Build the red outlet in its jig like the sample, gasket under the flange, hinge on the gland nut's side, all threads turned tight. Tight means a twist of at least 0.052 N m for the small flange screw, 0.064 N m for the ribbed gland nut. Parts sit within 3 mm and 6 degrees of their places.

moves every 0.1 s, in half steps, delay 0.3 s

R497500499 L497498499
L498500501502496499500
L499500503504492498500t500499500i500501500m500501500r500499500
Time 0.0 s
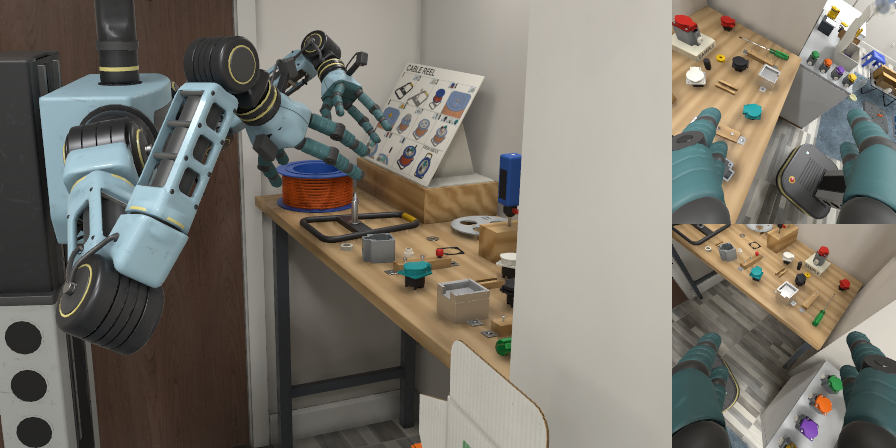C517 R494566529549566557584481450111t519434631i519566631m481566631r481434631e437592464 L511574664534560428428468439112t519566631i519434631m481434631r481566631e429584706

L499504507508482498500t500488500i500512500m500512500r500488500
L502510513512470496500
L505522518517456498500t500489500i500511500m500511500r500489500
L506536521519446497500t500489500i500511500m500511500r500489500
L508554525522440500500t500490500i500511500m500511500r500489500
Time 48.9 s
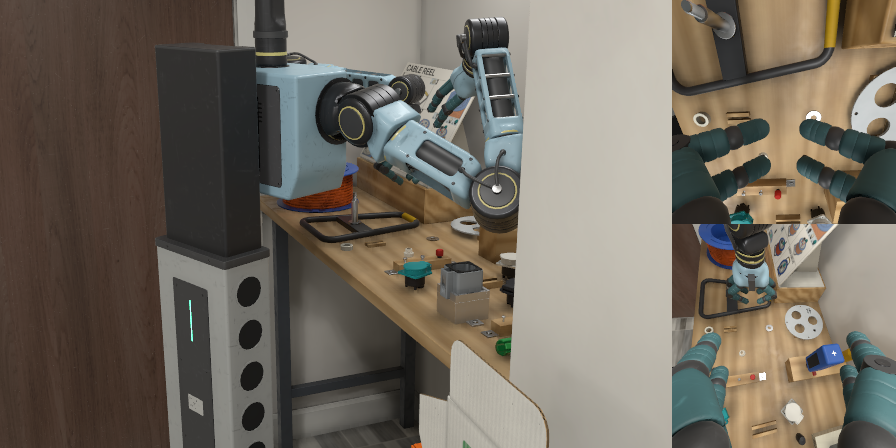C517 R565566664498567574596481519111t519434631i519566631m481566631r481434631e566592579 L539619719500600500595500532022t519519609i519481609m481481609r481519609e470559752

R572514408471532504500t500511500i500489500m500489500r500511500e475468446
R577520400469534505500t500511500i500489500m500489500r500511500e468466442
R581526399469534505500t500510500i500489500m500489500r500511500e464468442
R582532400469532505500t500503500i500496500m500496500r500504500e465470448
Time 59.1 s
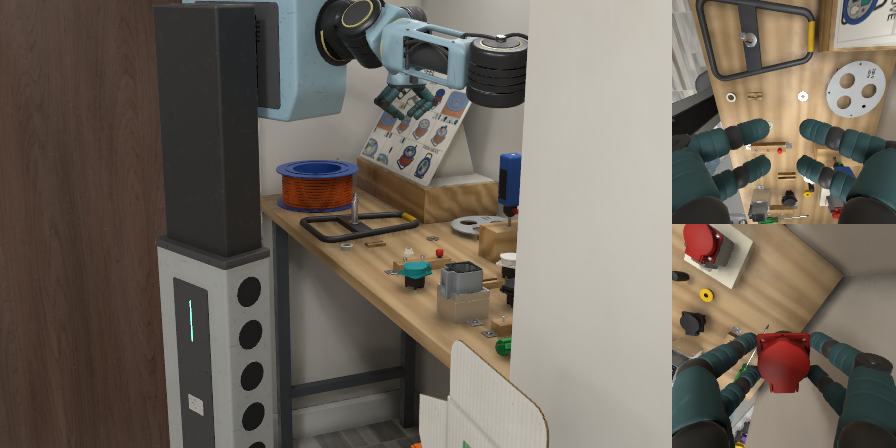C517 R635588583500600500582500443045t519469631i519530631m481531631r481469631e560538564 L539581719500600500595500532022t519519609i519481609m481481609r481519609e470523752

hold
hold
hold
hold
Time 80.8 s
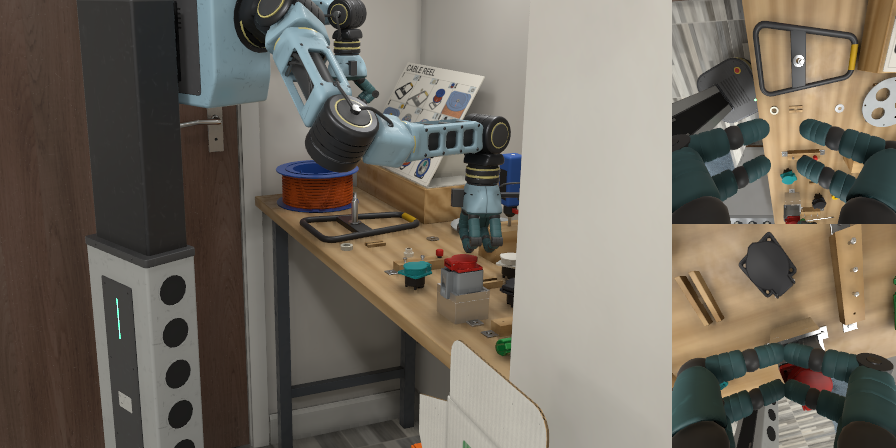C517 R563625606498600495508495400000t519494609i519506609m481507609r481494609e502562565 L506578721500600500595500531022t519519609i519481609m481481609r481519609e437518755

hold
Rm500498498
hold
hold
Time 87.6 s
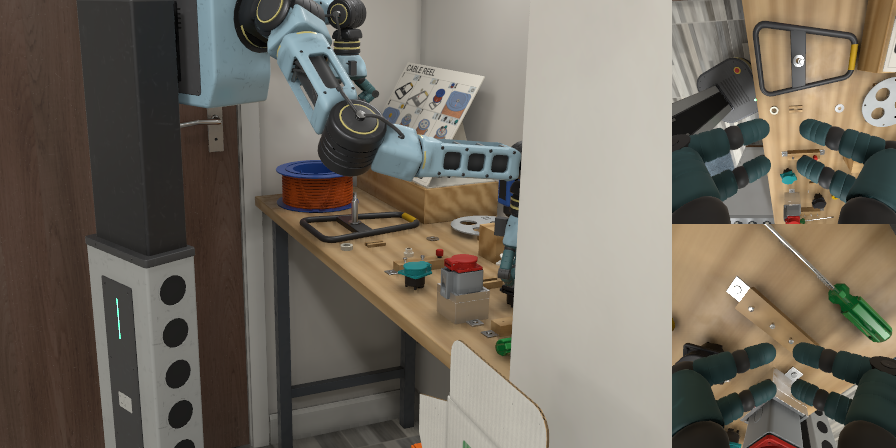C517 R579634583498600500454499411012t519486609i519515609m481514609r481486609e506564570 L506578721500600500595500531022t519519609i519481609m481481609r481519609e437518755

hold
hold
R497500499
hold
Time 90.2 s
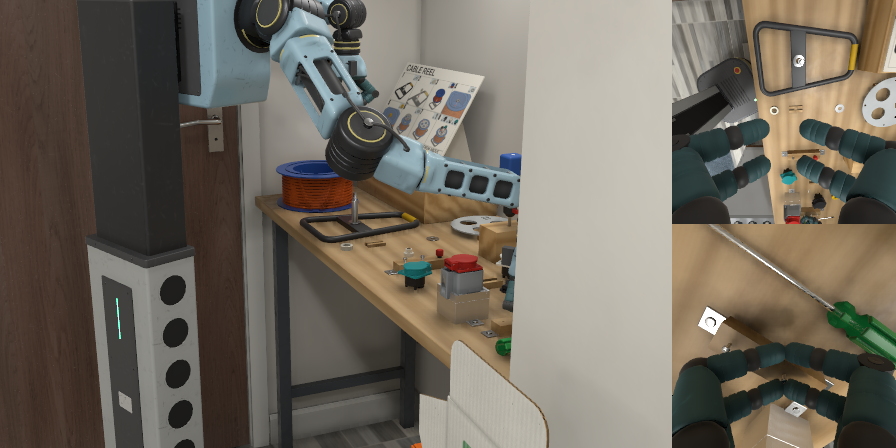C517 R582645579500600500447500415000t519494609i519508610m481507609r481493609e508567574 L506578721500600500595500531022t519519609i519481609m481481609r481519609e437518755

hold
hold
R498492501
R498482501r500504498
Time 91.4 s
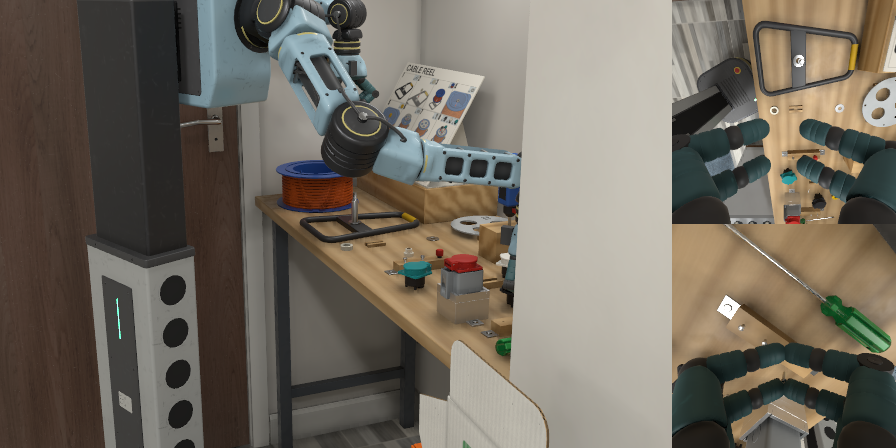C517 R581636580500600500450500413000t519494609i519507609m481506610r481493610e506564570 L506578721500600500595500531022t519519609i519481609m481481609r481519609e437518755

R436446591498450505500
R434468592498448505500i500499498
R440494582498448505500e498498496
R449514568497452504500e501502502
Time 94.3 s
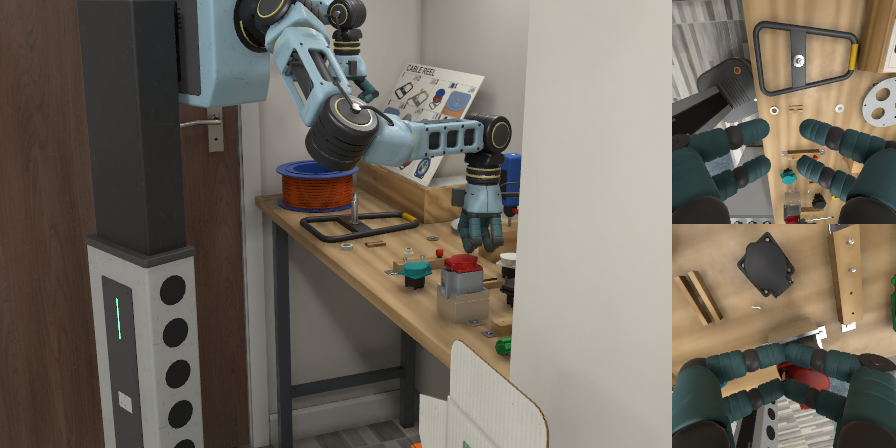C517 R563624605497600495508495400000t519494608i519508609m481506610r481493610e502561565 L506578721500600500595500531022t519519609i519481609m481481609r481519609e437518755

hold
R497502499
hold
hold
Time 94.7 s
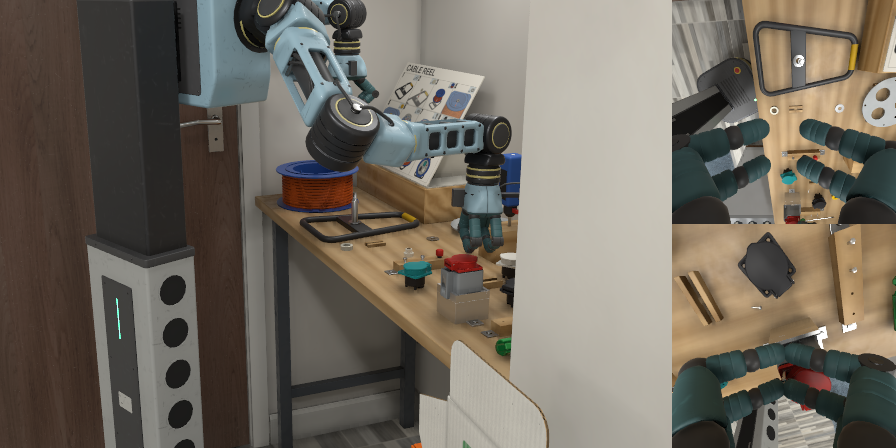C517 R563625606497600495508495400000t519494608i519507608m481506610r481493610e502561565 L506578721500600500595500531022t519519609i519481609m481481609r481519609e437518755

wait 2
Rt500498500i500501499m500499498r500501498
Rt500493500i500505500m500504499r500497498
Rt500491500i500508500m500507499r500494499
Rt500492501i500507501m500507500r500494500
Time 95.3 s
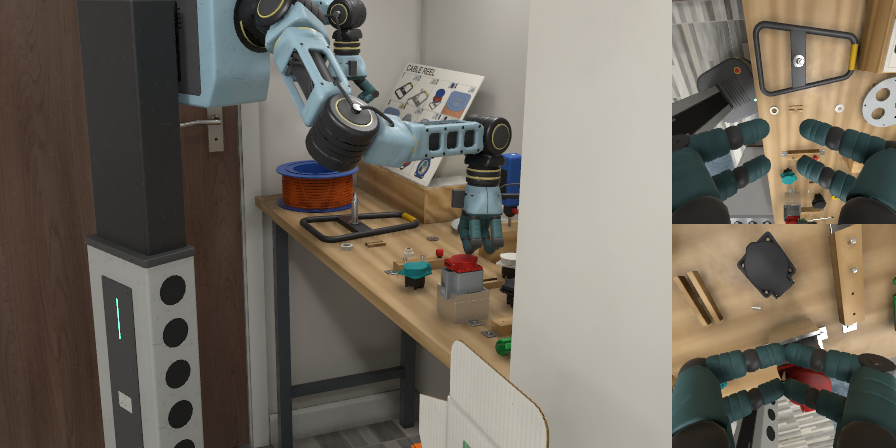C517 R563625606497600495508495400000t519494608i519507609m481506610r481493610e502561565 L506578721500600500595500531022t519519609i519481609m481481609r481519609e437518755

Rt500496501
hold
R497490499i500500501
R497482499t500501500i500499500r500499500
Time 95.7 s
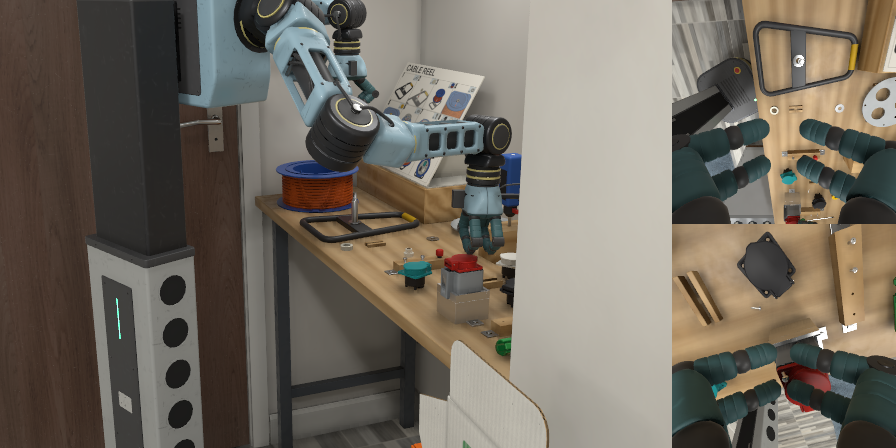C517 R563625606497600495508495400011t519486609i519514609m481511609r481489609e502561565 L506578721500600500595500531022t519519609i519481609m481481609r481519609e437518755

R502472495500506500500
R506468490500512500500
R515472481500522500500
R521480476502532499500
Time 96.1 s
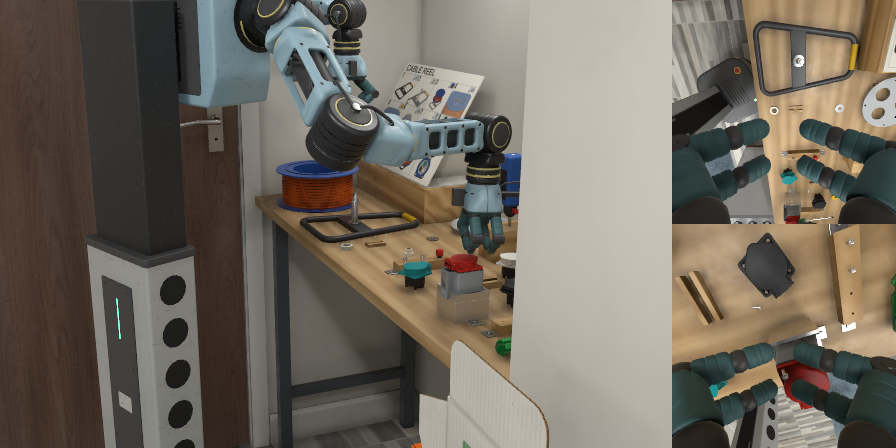C517 R563624606498600495508495400013t519485609i519515609m481514609r481486609e502561565 L506578721500600500595500531022t519519609i519481609m481481609r481519609e437518755

R530492467501540497500
R535502462501544497500
R538510456501546497500
R540516455501548497500e511516517
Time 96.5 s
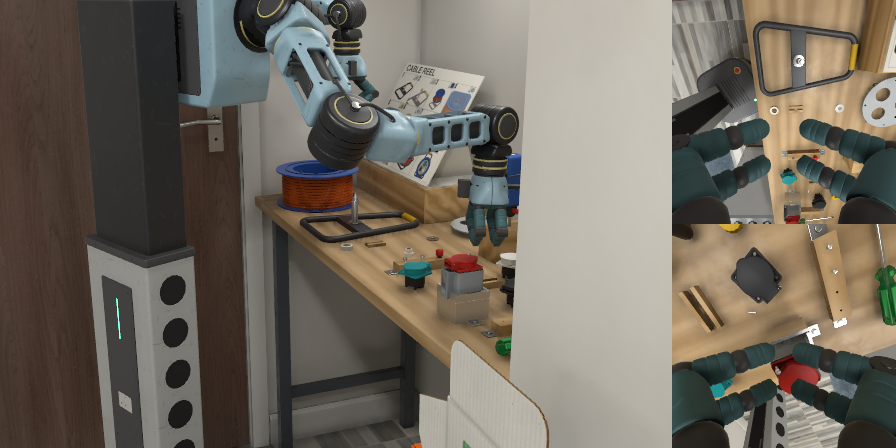C517 R566620603497600496496496400012t519486609i519514609m481514609r481486609e502561565 L506578721500600500595500531022t519519609i519481609m481481609r481519609e437518755

R540520455503548496500
R540524455501548497500
R540530455501548497500
R542534454500548496500
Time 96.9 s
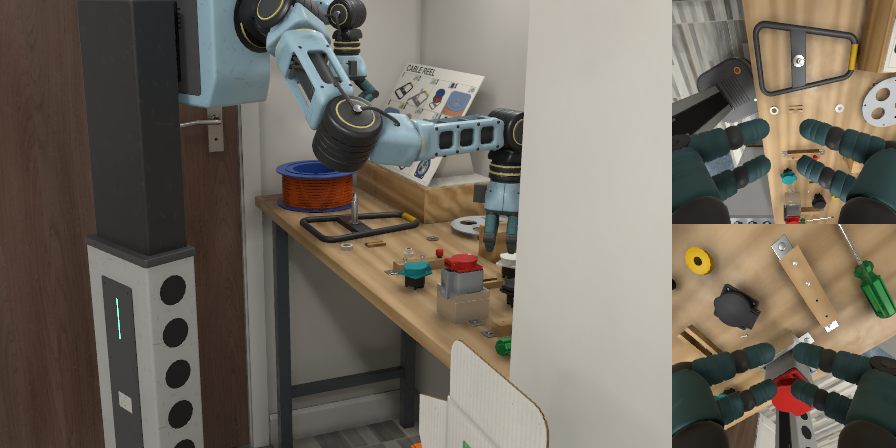C517 R572622596497600497472497404012t519486609i519514609m481514609r481486609e504562567 L506578721500600500595500531022t519519609i519481609m481481609r481519609e437518755

R540540455500548496500
R540546455500546496500
R537552459500546496500
R533558463500542496500
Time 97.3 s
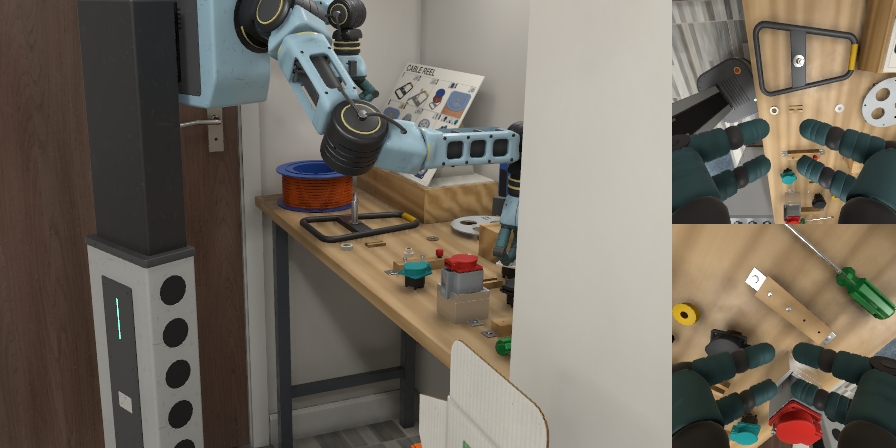C517 R579627590497600499448498415012t519486609i519514609m481514609r481486609e506564570 L506578721500600500595500531022t519519609i519481609m481481609r481519609e437518755

R525556469500536496500
R518550478498528496500
R511536486
R505522493
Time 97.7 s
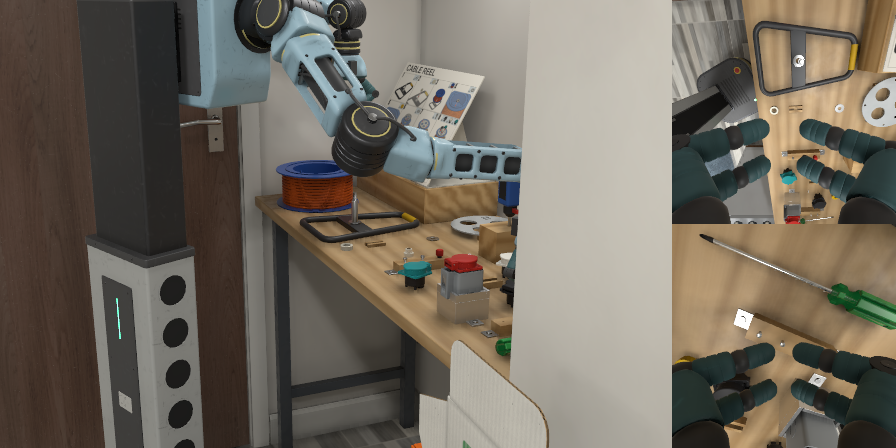C517 R585635583499600500429499429012t519486609i519514609m481514609r481486609e511565574 L506578721500600500595500531022t519519609i519481609m481481609r481519609e437518755

hold
R497504499
hold
hold
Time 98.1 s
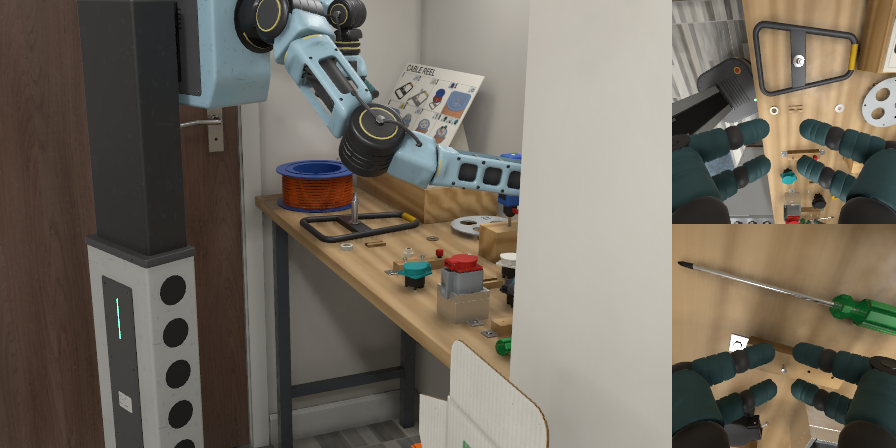C517 R588641581499600500423499436012t519486609i519514609m481514609r481486609e513566577 L506578721500600500595500531022t519519609i519481609m481481609r481519609e437518755

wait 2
R498500501
R498504501
R498508501
R498512501
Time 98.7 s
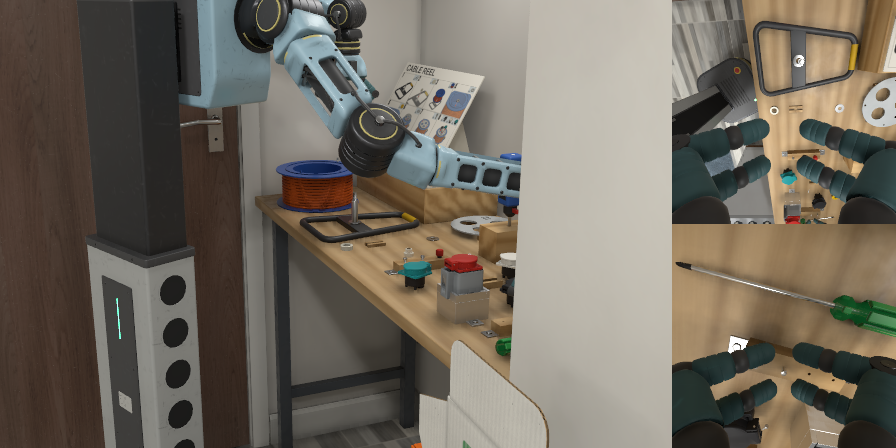C517 R588641581500600500423500436012t519486609i519514609m481514609r481486609e513566577 L506578721500600500595500531022t519519609i519481609m481481609r481519609e437518755

R498514501e503508514
R498512501
hold
R496504500
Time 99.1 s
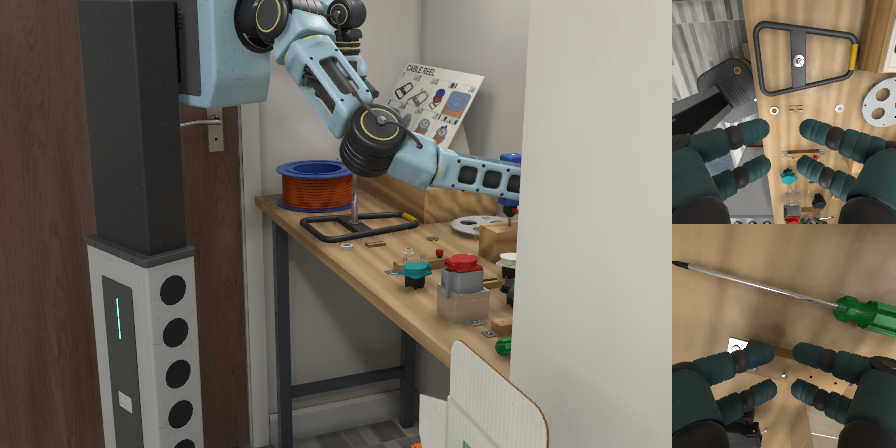C517 R588643581500600500423499436012t519486609i519514609m481514609r481486609e514567578 L506578721500600500595500531022t519519609i519481609m481481609r481519609e437518755

hold
R496500500
hold
Rt500505500i500495500m500495500r500505500
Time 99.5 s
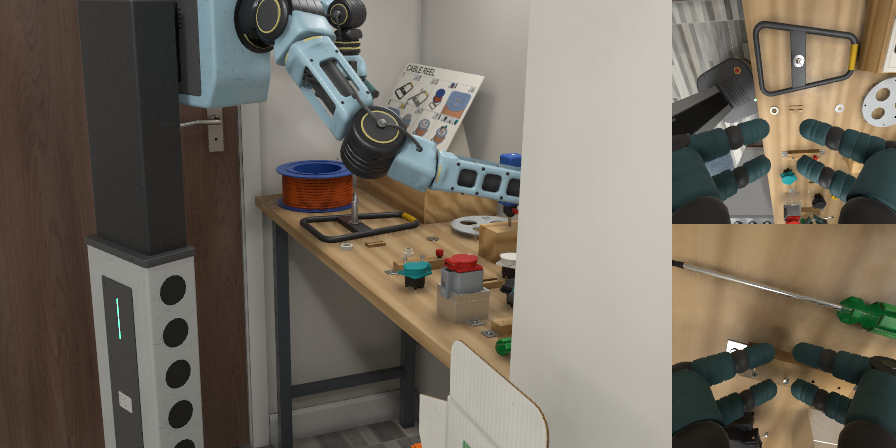C517 R588644581500600500423500436012t519486609i519514609m481514609r481486609e514568579 L506578721500600500595500531022t519519609i519481609m481481609r481519609e437518755

hold
Rt500505500i500495500m500495500r500505500
Rt500505500i500495500m500495500r500505500
Rt500505500i500495500m500495500r500505500
Rt500503500i500497500m500497500r500503500
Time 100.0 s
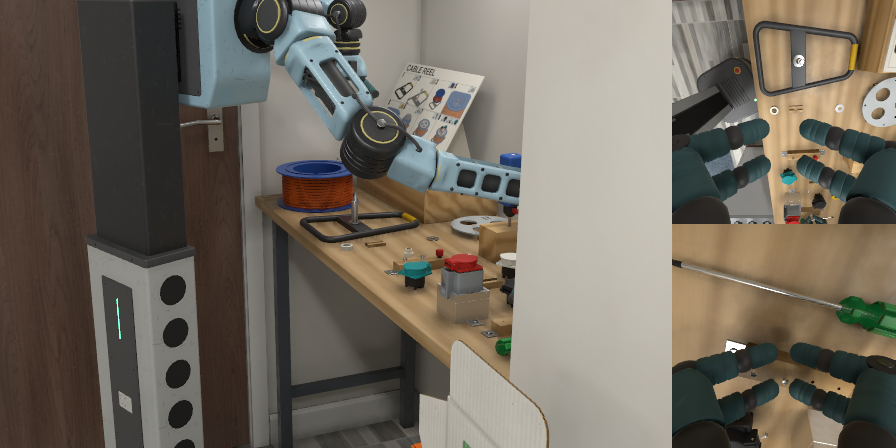C517 R588645581500600500423500436006t519489609i519511609m481511609r481489609e514568579 L506578721500600500595500531022t519519609i519481609m481481609r481519609e437518755

Rt500502498i500497498m500497498r500503498
Rt500502498i500497497m500497497r500503497
Ri500497498
Rm500497498r500503498
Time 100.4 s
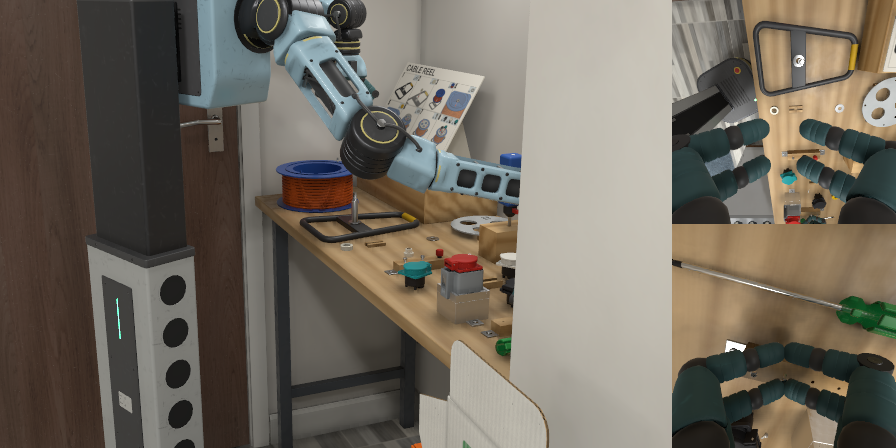C517 R588645581500600500423500436000t519494610i519507610m481507610r481493610e514568579 L506578721500600500595500531022t519519609i519481609m481481609r481519609e437518755

hold
R497496499
R497490499
R496482500
R489462501502502499500
R479444504502506499500
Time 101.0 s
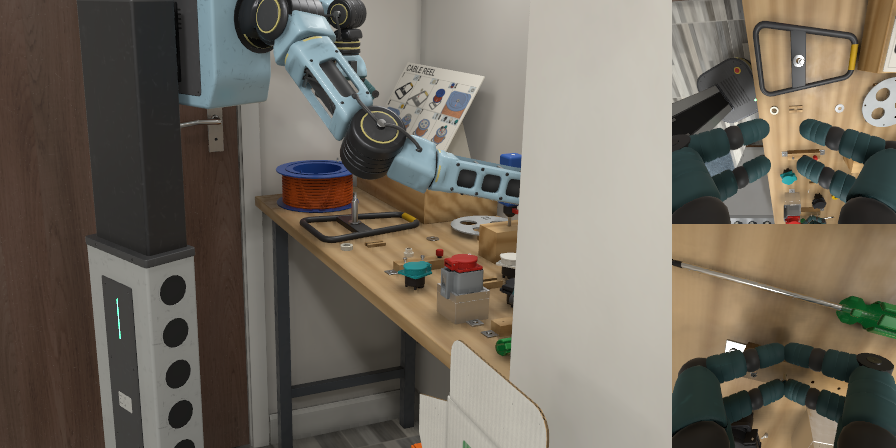C517 R588645581500600500423500436000t519494609i519507609m481506609r481493609e514568579 L506578721500600500595500531022t519519609i519481609m481481609r481519609e437518755

R462422508502512499500t500501499
R444410513503516501500e443498462
R424406518503520501500e427504463
R409408519505524502500e418510470
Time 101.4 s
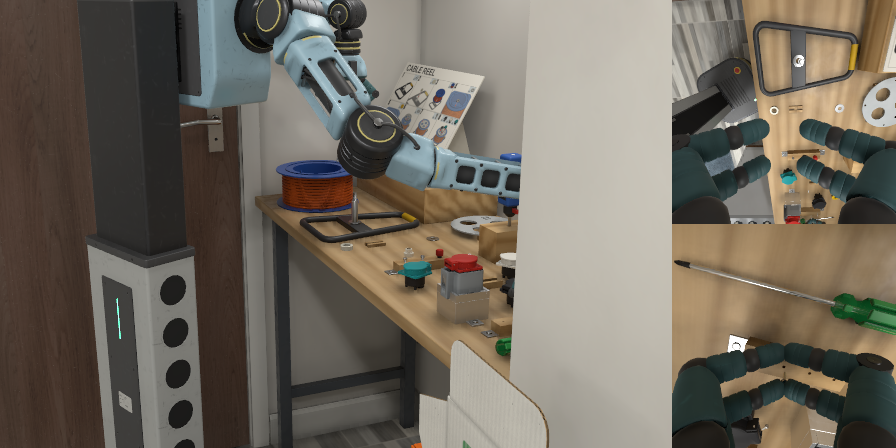C517 R587640581500600500422500437000t519494609i519507609m481506609r481493609e512567577 L506578721500600500595500531022t519519609i519481609m481481609r481519609e437518755

R395418522505528502500i500498498e407514475
R388430523505530502500e402516484
R390454522505530502500t500501499
R402476518505526502500
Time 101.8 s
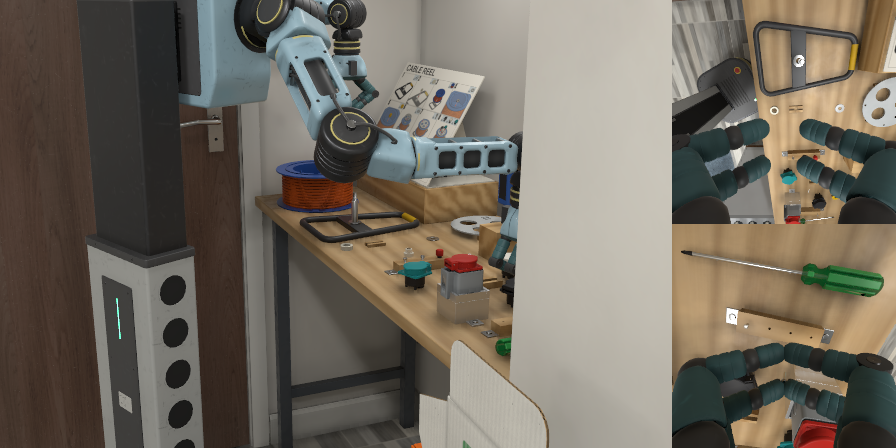C517 R578627584501600501417501445000t519494609i519507609m481506609r481493609e501567570 L506578721500600500595500531022t519519609i519481609m481481609r481519609e437518755

R424502514504520503500i500499499
R449520510504514503500
R471528508
R484526504
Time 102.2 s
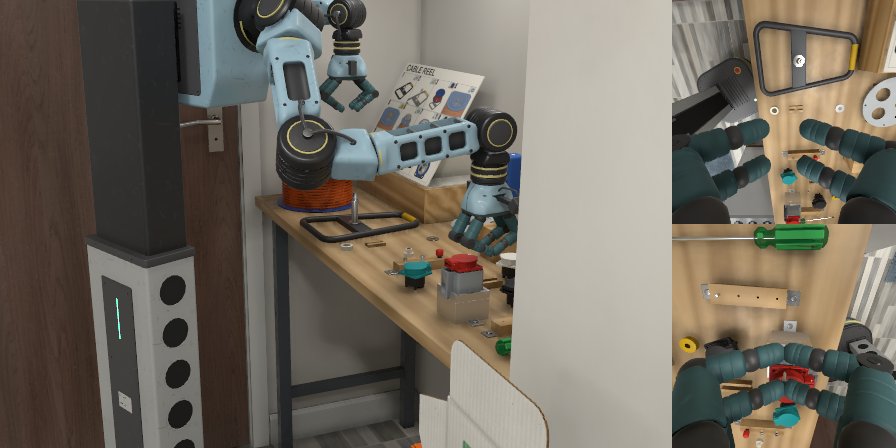C517 R561618587502600504409503458000t519494609i519507609m481506609r481493609e486570568 L506578721500600500595500531022t519519609i519481609m481481609r481519609e437518755

R492518502
hold
hold
hold
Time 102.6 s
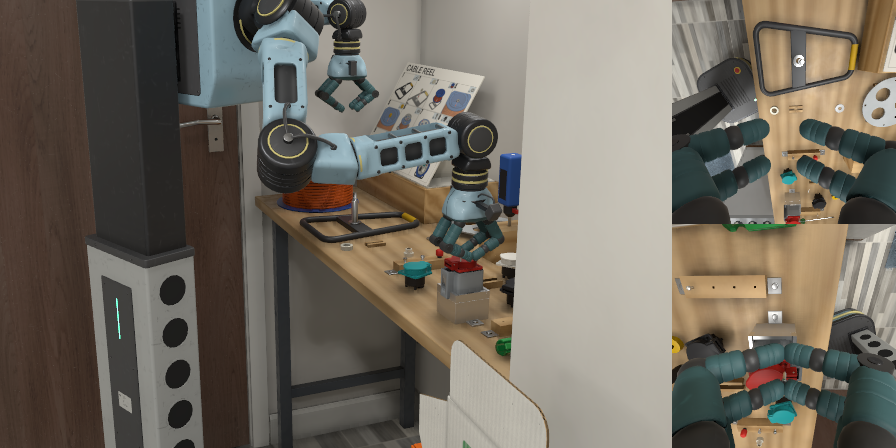C517 R555622588501600505407503464000t519494609i519507609m481506609r481493609e480571569 L506578721500600500595500531022t519519609i519481609m481481609r481519609e438518755

hold
R498500501
R500502500
R501504502
R501506502
R498504501500502500500
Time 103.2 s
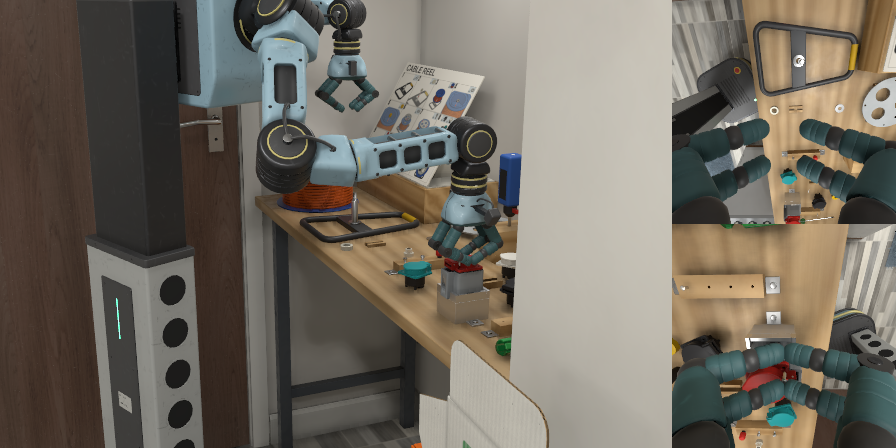C517 R555623588500600505407502464000t519494609i519507609m481506609r481493609e480571569 L506578721500600500595500531022t519519609i519481609m481481609r481519609e437518755

hold
hold
hold
Ri500498499
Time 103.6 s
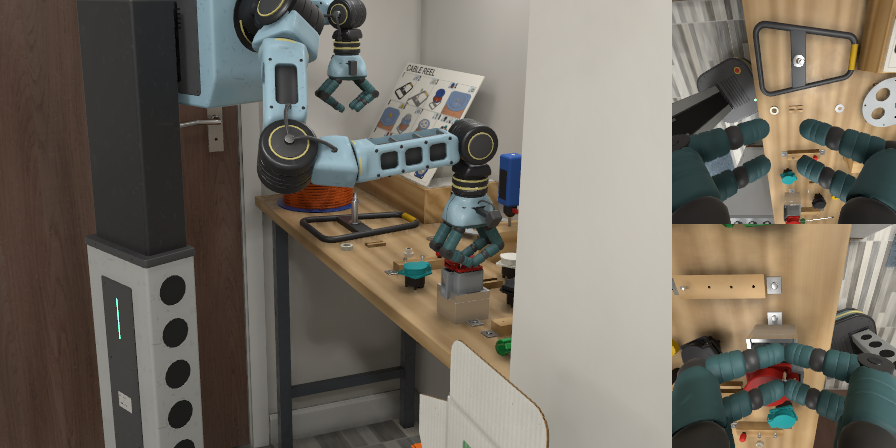C517 R556624589500600505407502464000t519494609i519507609m481506609r481493609e480571570 L506578721500600500595500531022t519519609i519481609m481481609r481519609e437518755

R497500499
hold
R497502499
R496502497
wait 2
R497500499
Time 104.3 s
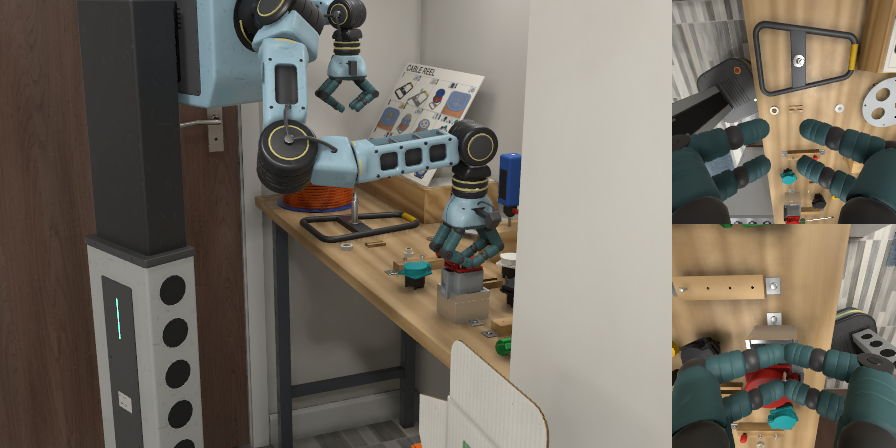C517 R555624589500600505407502465000t519494609i519507609m481506609r481493609e480572570 L506578721500600500595500531022t519519609i519481609m481481609r481519609e437518755

R498502501
hold
hold
hold
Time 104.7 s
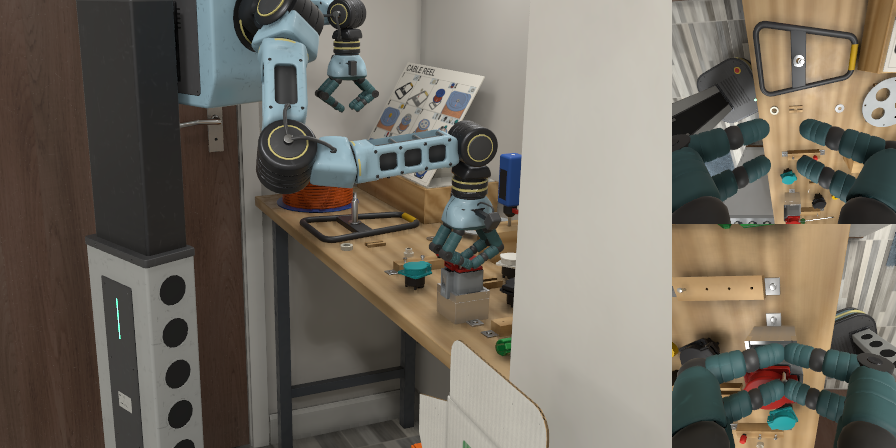C517 R555625588500600506407502465000t519494609i519507609m481506609r481493609e480571570 L506578721500600500595500531022t519519609i519481609m481481609r481519609e437518755

hold
R497502499
hold
R497500499
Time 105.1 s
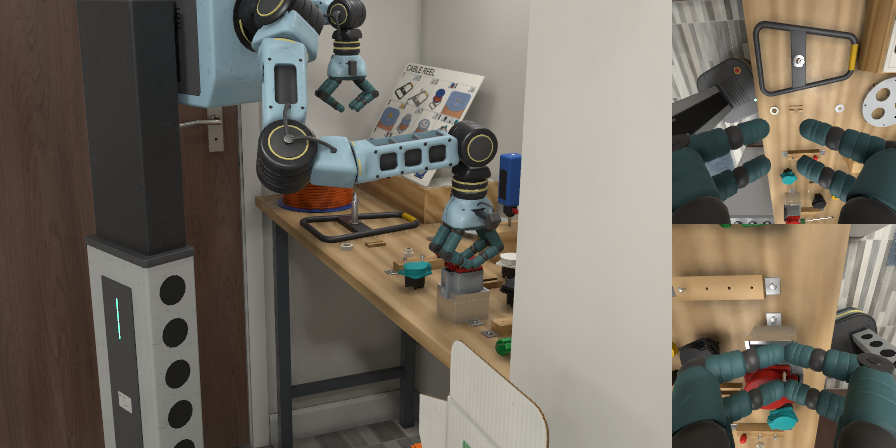C517 R555625588500600506407502464000t519494609i519507609m481506609r481493609e480572570 L506578721500600500595500531022t519519609i519481609m481481609r481519609e438518755

hold
R498498501
R498496501
R496496502
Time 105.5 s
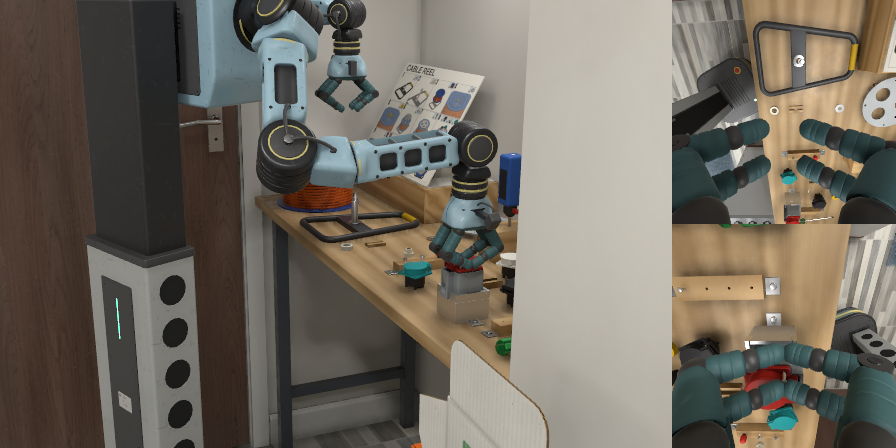C517 R555625588500600506407502464000t519494609i519507609m481506609r481493609e480572570 L506578721500600500595500531022t519519609i519481609m481481609r481519609e438518755

R496496502
hold
R496498502
hold
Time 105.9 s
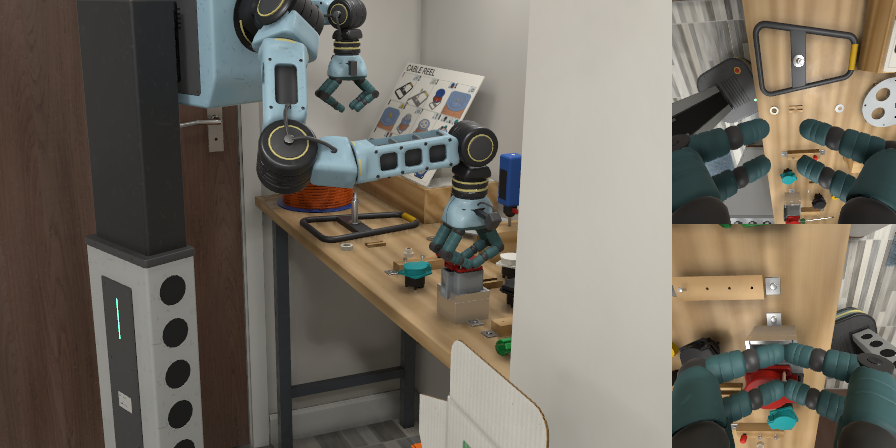C517 R555625588500600506407502465000t519494609i519507609m481506609r481493609e480571570 L506578721500600500595500531022t519519609i519481609m481481609r481519609e438518755

hold
Ri500499499
R497500499
hold
R497502499
hold
R498502501
hold
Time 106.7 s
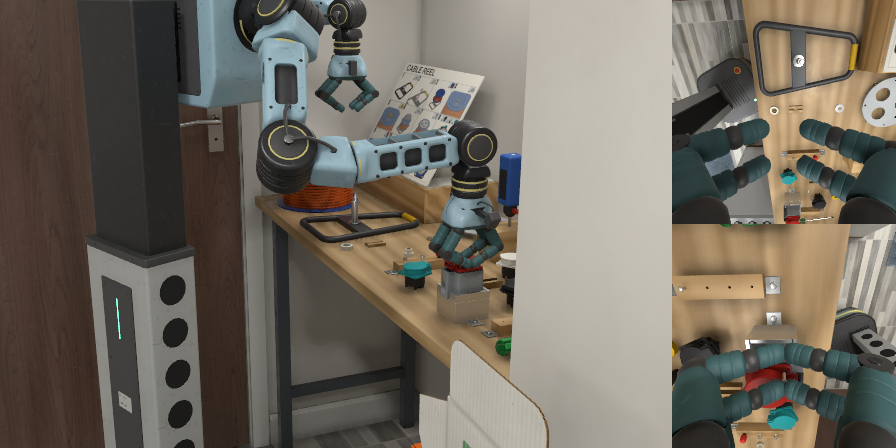C517 R555624589500600505407502465000t519494609i519507609m481506609r481493609e480571570 L506578721500600500595500531022t519519609i519481609m481481609r481519609e437518755

Ri500498499
hold
hold
Rt500500499i500499499
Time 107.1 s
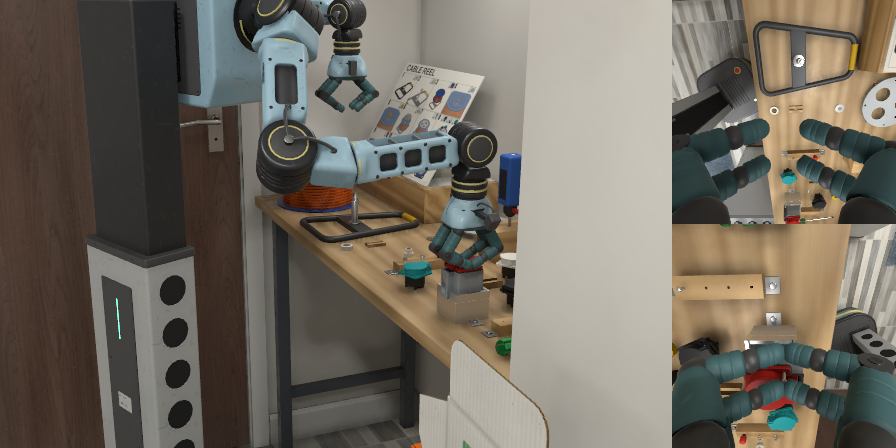C517 R555625589500600505407502465000t519494609i519507609m481506609r481493609e480572570 L506578721500600500595500531022t519519609i519481609m481481609r481519609e437518755

Rt500497500i500502500m500501499r500499499
Rt500493501i500506501m500505500r500495500
Rt500492501i500508501m500507500r500493500
hold
Rm500504500
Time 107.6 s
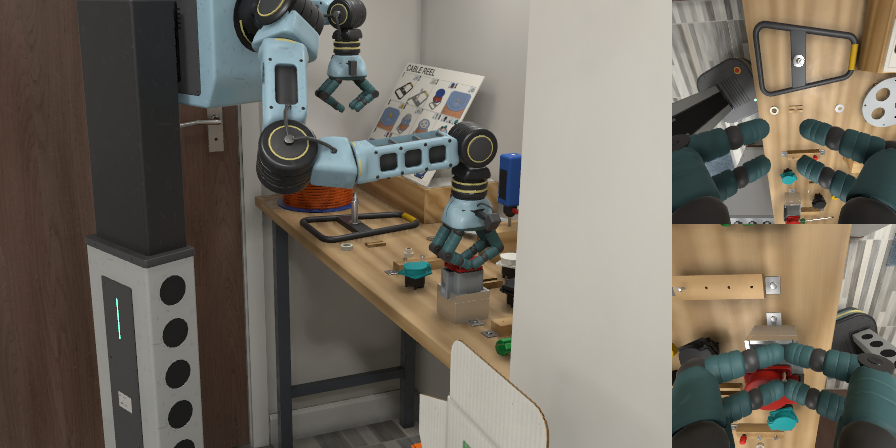C517 R555625589500600505407502465000t519493608i519507608m481507609r481493609e480572570 L506578721500600500595500531022t519519609i519481609m481481609r481519609e437518755

Ri500501500
hold
R497496499t500501500
R497490499
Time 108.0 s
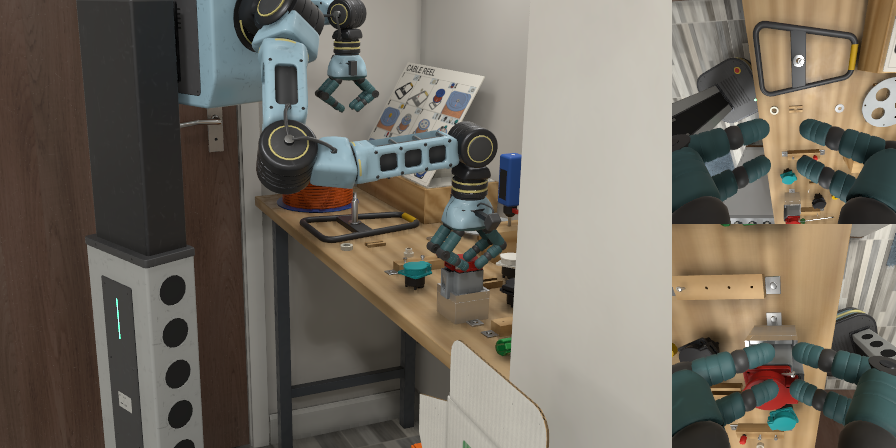C517 R555625589500600505407502465012t519486609i519514609m481512609r481487609e480572570 L506578721500600500595500531022t519519609i519481609m481481609r481519609e437518755

R502482499
R513474498
R533472494498500501500
R558480491496500500500e564498503
R584494489
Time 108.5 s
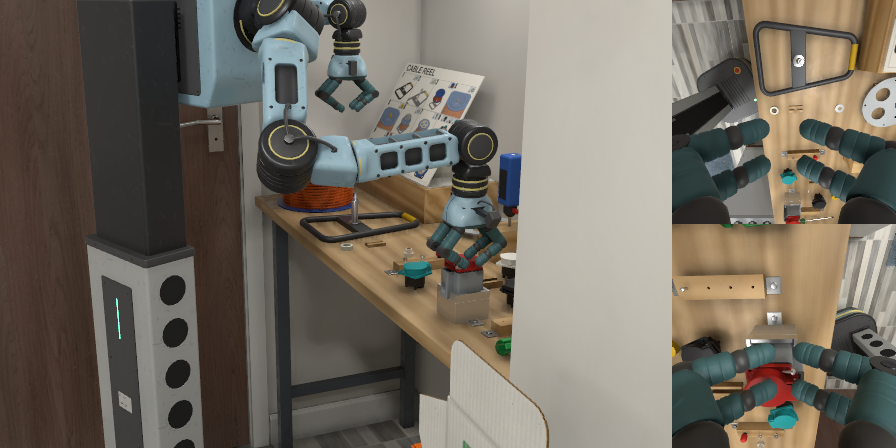C517 R556624589501600505407502464012t519486609i519515610m481514609r481486609e480571570 L506578721500600500595500531022t519519609i519481609m481481609r481519609e437518755

R603514486496498500500
R611532484496498500500
R614546482495500498500
R608558483495500498500
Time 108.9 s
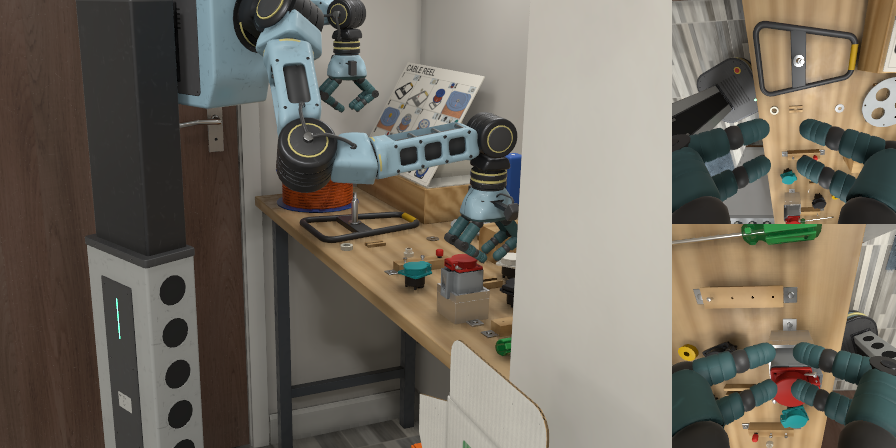C517 R565621587500600504407501464012t519486609i519515610m481514609r481486609e488571570 L506578721500600500595500531022t519519609i519481609m481481609r481519609e437518755

R599568483
R584572484495500498500
R563568486
R542554490496500496500
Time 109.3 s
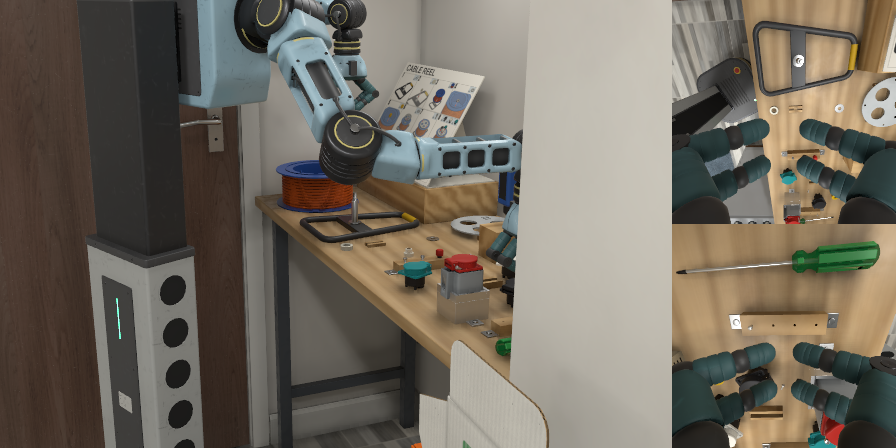C517 R582629585499600502407500464012t519486609i519515610m481514609r481486609e505569573 L506578721500600500595500531022t519519609i519481609m481481609r481519609e437518755

R521536494
R508522498
R500510500
hold
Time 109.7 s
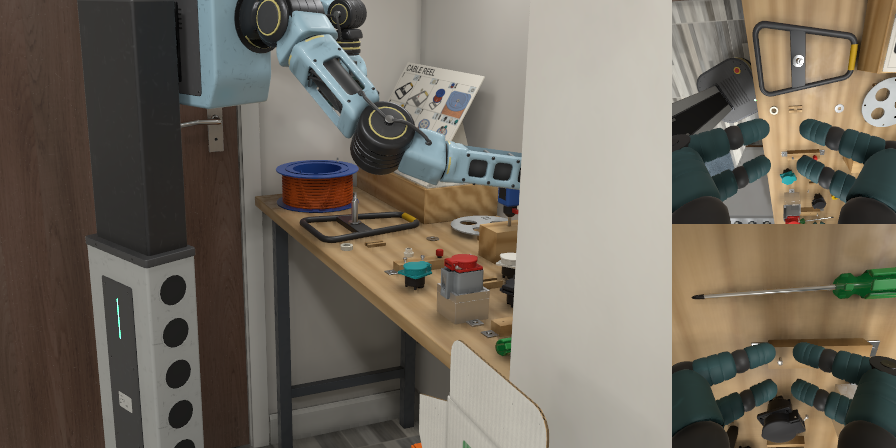C517 R593639583499600500407499464012t519486609i519515610m481514609r481486609e518566581 L506578721500600500595500531022t519519609i519481609m481481609r481519609e437518755

hold
hold
hold
R496500500
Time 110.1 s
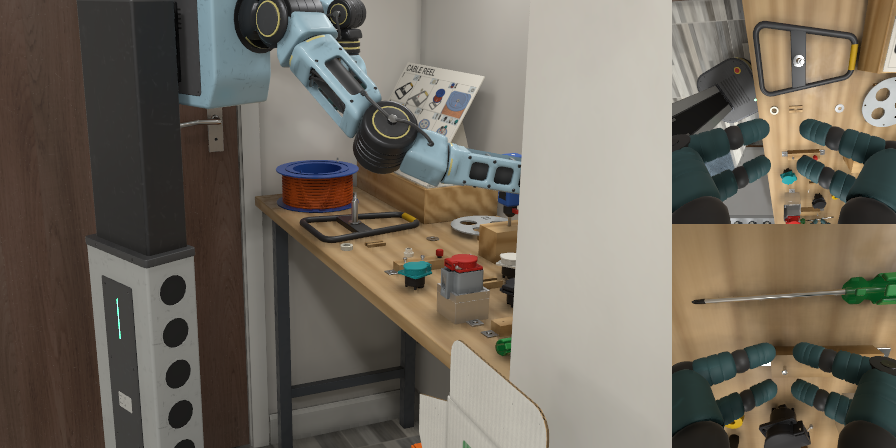C517 R593641583500600500407500464012t519486609i519515610m481514609r481486609e519566583 L506578721500600500595500531022t519519609i519481609m481481609r481519609e437518755

R496504500
R496508500
R497512499
R497512499
R497510499
R498506501
